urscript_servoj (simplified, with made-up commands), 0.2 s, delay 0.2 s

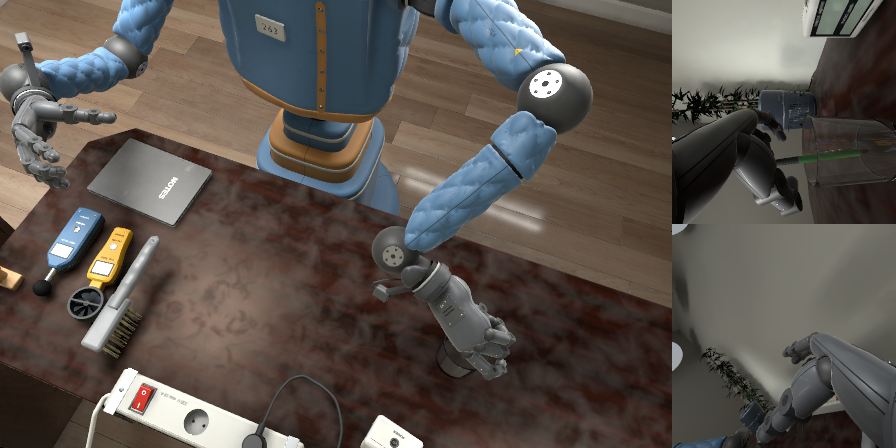R joints 35 23 -3 104 98 -49 30, 579 -148 1055, -5 100 4, 97 4 24, 96, tips 17 -13 122, 29 106 124, 6 107 125, -18 107 121. L joints 112 44 -136 92 -143 98 -102, 574 521 870, -27 78 -56, -83 -48 -28, 35, tips 17 -11 112, 27 -81 114, 6 -44 75, -13 -41 66. Torso joints 267. Camera 881 339 1613, -48 -15 -87, -35 93 3
right: servoj([0.6034, 0.4067, -0.0549, 1.8119, 1.7149, -0.8601, 0.5156])
right: rq_move(0)
right: set_thumb([0.017, -0.013, 0.122])
right: set_index([0.029, 0.106, 0.124])
right: set_middle([0.006, 0.107, 0.125])
right: set_ring([-0.018, 0.107, 0.121])
left: servoj([1.9507, 0.7653, -2.3775, 1.5996, -2.4959, 1.7040, -1.7747])
left: rq_move(163)
left: set_thumb([0.017, -0.011, 0.112])
left: set_index([0.027, -0.081, 0.114])
left: set_middle([0.006, -0.044, 0.075])
left: set_ring([-0.013, -0.041, 0.066])
set_torso([0.267])

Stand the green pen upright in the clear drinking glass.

left: servoj([1.9798, 0.7619, -2.3684, 1.6170, -2.4807, 1.7251, -1.7948])
left: rq_move(161)
left: set_thumb([0.018, -0.011, 0.112])
